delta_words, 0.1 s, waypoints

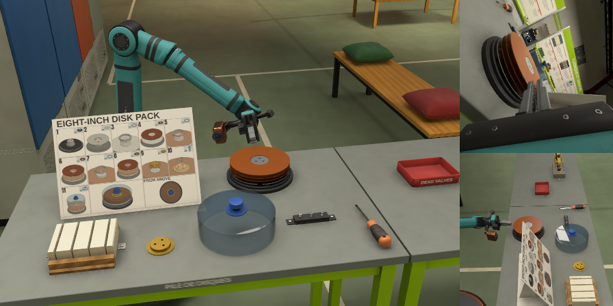R 56 733 1485, 5 3 -100, -18 -98 -4, 4. Base. Camera 814, -2 47 88, 100 3 0

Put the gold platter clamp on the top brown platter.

R left 4 up 19 near 4 tipaway 1 cw 10 tipright 23 open 3 B500500500
